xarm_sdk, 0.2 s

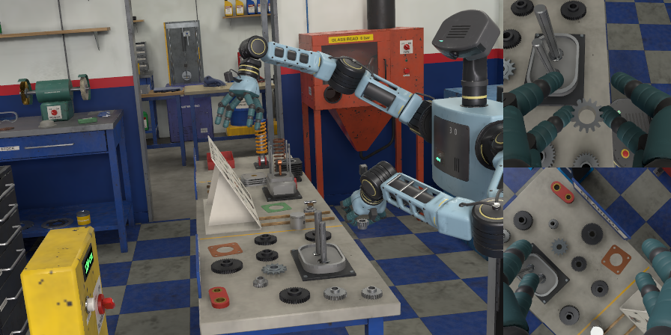R 641 -237 1222, 31 27 -91, 67 -74 1, 100, tips 19 -58 131, 19 58 131, -19 58 131, -19 -58 131. L 364 1 989, -5 -77 -64, -100 6 0, 42, tips 19 29 131, 19 -29 131, -19 -20 130, -19 20 130. Base. Camera 861 1489 1517, -14 -96 -24, -98 16 -7
right.set_servo_cartesian([641.4, -237.3, 1222.2, 179.5, -24.5, 42.5])
right.set_gripper_position(759)
right.move_thumb(18.6, -58.1, 131.3)
right.move_index(18.6, 57.8, 131.3)
right.move_middle(-18.6, 57.8, 131.3)
right.move_ring(-18.6, -57.8, 131.3)
left.set_servo_cartesian([364.2, 1.4, 988.5, 179.6, -50.3, -93.0])
left.set_gripper_position(320)
left.move_thumb(18.6, 29.2, 131.1)
left.move_index(18.6, -29.0, 130.8)
left.move_middle(-18.6, -19.6, 130.3)
left.move_ring(-18.6, 19.8, 130.0)
base.move(0.0, 0.0, 0.0)

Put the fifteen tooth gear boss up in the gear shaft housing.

right.set_servo_cartesian([641.4, -238.3, 1222.0, 179.6, -24.6, 42.4])
right.move_thumb(18.6, -58.3, 131.3)
right.move_index(18.6, 58.1, 131.2)
right.move_middle(-18.6, 58.1, 131.2)
right.move_ring(-18.6, -58.1, 131.2)
left.set_servo_cartesian([364.2, 0.7, 988.6, 179.6, -50.1, -93.0])
left.set_gripper_position(323)
left.move_thumb(18.6, 29.4, 131.1)
left.move_index(18.6, -29.4, 130.8)
left.move_middle(-18.6, -4.8, 124.9)
left.move_ring(-18.6, 5.2, 124.6)
base.move(1.9, 17.7, 1.2)
